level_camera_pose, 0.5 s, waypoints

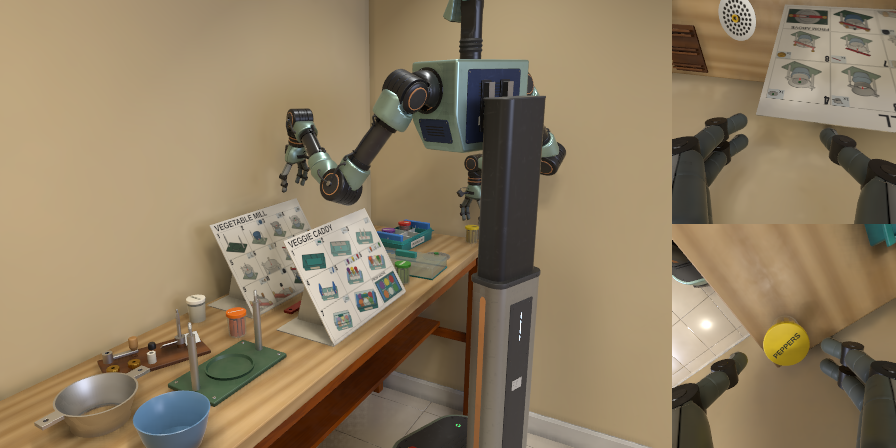R 552 560 2120, 0 100 2, -43 -2 90, 72, tips 0 -45 145, 12 44 146, -12 44 146. L -159 333 1800, -17 95 26, -54 13 -83, 71, tips 0 44 145, 12 -44 147, -12 -44 147. Base. Camera 1520, -1 26 97, 100 3 0
R638640780500600502457498590072t500500500i500500500m500500500 L460583700483595526446513417071t500500500i500500500m500500500 B500500500

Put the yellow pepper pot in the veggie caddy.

R638642780500600502457498590072t500501500i500499500m500499500 L460583700483595526446513417072
